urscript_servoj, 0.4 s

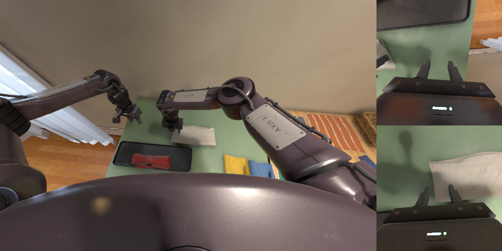R joints 79 -15 -123 53 -60 8 -10, 473 85 823, -1 -1 -100, -12 -99 1, 47. L joints 77 52 -97 85 -72 -7 107, 500 303 893, 0 0 -100, 27 96 0, 44. Torso joints 815. Base. Head 0 60. Camera 123 3 1508, 49 0 -87, 0 -100 0
servoj([1.3738, -0.2551, -2.1418, 0.9216, -1.0474, 0.1449, -0.1785]) # right
rq_move(146) # right
servoj([1.3461, 0.9007, -1.6931, 1.4869, -1.2573, -0.1202, 1.8700]) # left
rq_move(152) # left
set_torso([0.815])
set_base([0.000, 0.000, 0.0000])
set_head([0.0007, 1.0508])

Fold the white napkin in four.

servoj([1.2933, -0.2835, -2.1327, 0.8179, -1.0468, 0.1143, -0.2417]) # right
servoj([1.3477, 0.9014, -1.6925, 1.4885, -1.2595, -0.1197, 1.8711]) # left
set_torso([0.814])
set_base([0.000, 0.000, 0.0002])
set_head([0.0007, 1.0487])
